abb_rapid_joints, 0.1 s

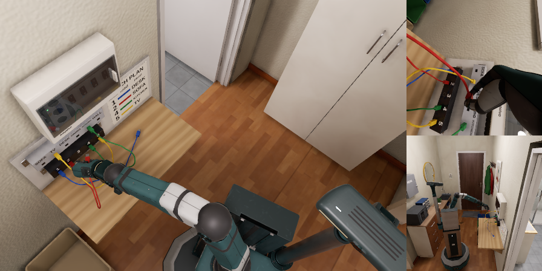R joints 95 16 101 7 -59, -14 -634 285, -55 -44 -71, 62 -78 0, 4, tips 16 33 124, 16 58 126, 6 45 63. Torso joints 614. Base. Camera 268 -150 1373, -47 -12 -87, -43 90 11
MoveAbsJ [94.8,16.4,101.0,7.1,-58.8], vmax, fine, tool0;
g_MoveTo 4.3;
Set_thumb [15.7,32.5,123.9];
Set_index [15.7,58.4,125.6];
Set_middle [6.3,45.3,63.5];
Set_torso [613.8];
Set_base [0.0,0.0,0.0];

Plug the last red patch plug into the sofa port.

MoveAbsJ [94.8,16.5,100.8,7.2,-58.8], vmax, fine, tool0;
g_MoveTo 0.0;
Set_thumb [16.6,43.1,120.7];
Set_index [17.9,47.9,121.2];
Set_middle [6.2,45.2,63.3];
Set_base [-63.4,-2.9,5.6];
